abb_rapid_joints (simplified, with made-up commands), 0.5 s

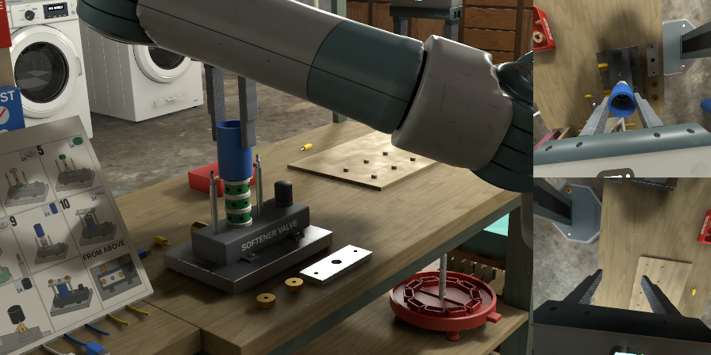R joints 116 54 -96 117 -70 97 -26, 505 -286 239, 0 0 -100, 100 -1 0, 90. L joints 114 34 -101 102 -70 88 -24, 582 153 218, 0 0 -100, -100 1 0, 55. Torso joints 674. Base. Camera -237 949 538, 65 -69 -32, -74 -68 -4
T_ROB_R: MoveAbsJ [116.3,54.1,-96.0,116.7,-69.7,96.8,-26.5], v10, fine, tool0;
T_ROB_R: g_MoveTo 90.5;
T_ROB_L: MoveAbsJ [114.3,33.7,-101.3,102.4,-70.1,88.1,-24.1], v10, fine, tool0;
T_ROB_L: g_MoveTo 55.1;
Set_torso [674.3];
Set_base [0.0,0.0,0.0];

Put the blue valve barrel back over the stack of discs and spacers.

T_ROB_L: MoveAbsJ [114.0,33.8,-101.5,102.8,-70.4,87.8,-23.9], v20, fine, tool0;
T_ROB_L: g_MoveTo 45.0;
Set_base [0.1,0.1,0.0];
